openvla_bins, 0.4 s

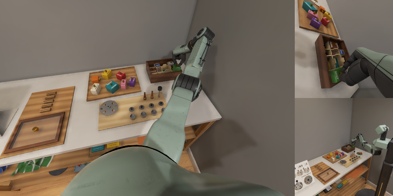R 224 -255 840, 12 50 86, -80 -47 38, 0, tips 19 41 148, 22 67 150, 8 52 79, -13 45 75. Base. Head -19 52. Camera 624, 0 -62 -78

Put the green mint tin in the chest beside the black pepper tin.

128 144 149 128 128 128 0 128 128 128 128 128 128 128 128 128 128 128 128 128 128 128 128 128
